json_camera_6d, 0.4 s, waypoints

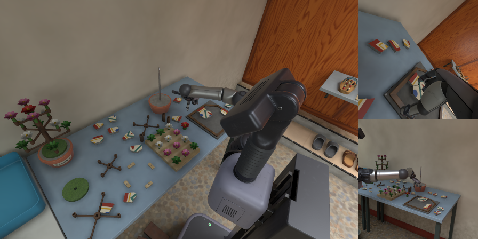R 78 -85 1188, -5 72 69, 65 -50 57, 45, tips 13 0 104, 12 79 105, 6 37 62, -8 33 55. Base. Camera 867, 5 -72 -69
{"arm": {"position": [0.078, -0.085, 1.188], "rotation": [-0.759, -0.479, 0.440, 0.648, -0.505, 0.570], "gripper": 0.045, "thumb": [0.013, 0.000, 0.104], "index": [0.012, 0.079, 0.105], "middle": [0.006, 0.037, 0.062], "ring": [-0.008, 0.033, 0.055]}, "base": [0.000, 0.000, 0.000]}

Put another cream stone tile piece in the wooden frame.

{"arm": {"position": [0.049, -0.106, 1.134], "rotation": [-0.807, -0.439, 0.395, 0.589, -0.539, 0.602], "gripper": 0.046, "thumb": [0.013, 0.000, 0.104], "index": [0.012, 0.078, 0.105], "middle": [0.006, 0.037, 0.062], "ring": [-0.008, 0.033, 0.055]}, "base": [0.000, 0.000, -0.001]}
